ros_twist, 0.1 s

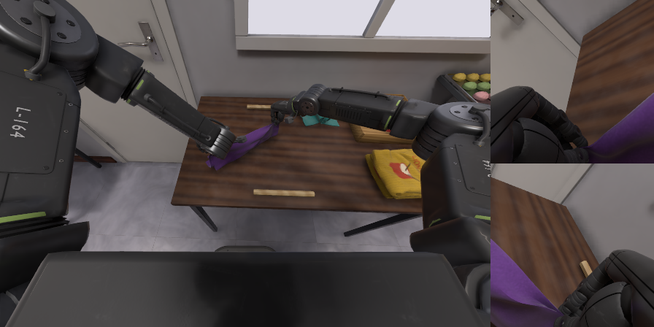R 619 -118 860, 7 9 -99, 78 61 11, 0, tips 13 30 104, 16 43 105, 3 42 105, -10 39 103, -24 40 92. L 486 121 852, 7 9 -99, -85 -52 -11, 0, tips 13 -35 103, 18 -46 106, 3 -44 104, -11 -40 103, -23 -41 92. Base. Head 0 58. Camera 123 -1 1335, 53 0 -85, 0 -100 0

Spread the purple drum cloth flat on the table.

right_twist: {linear: {x: 0.000, y: 0.000, z: 0.000}, angular: {x: 0.00, y: 0.00, z: 0.00}}
right_gripper: {position: 0.000}
right_thumb: {thumb_x: 0.000, thumb_y: 0.000, thumb_z: 0.000}
right_index: {index_x: 0.000, index_y: 0.000, index_z: 0.000}
right_middle: {middle_x: 0.000, middle_y: 0.000, middle_z: 0.000}
right_ring: {ring_x: 0.000, ring_y: 0.000, ring_z: 0.000}
right_little: {little_x: 0.000, little_y: 0.000, little_z: 0.000}
left_twist: {linear: {x: 0.000, y: 0.000, z: 0.000}, angular: {x: 0.00, y: 0.00, z: 0.00}}
left_gripper: {position: 0.000}
left_thumb: {thumb_x: 0.000, thumb_y: 0.000, thumb_z: 0.000}
left_index: {index_x: 0.000, index_y: 0.000, index_z: 0.000}
left_middle: {middle_x: 0.000, middle_y: 0.000, middle_z: 0.000}
left_ring: {ring_x: 0.000, ring_y: 0.000, ring_z: 0.000}
left_little: {little_x: 0.000, little_y: 0.000, little_z: 0.000}
cmd_vel: {linear: {x: 0.000, y: 0.000}, angular: {z: 0.00}}
head: {pan: 0.00, tilt: 0.00}
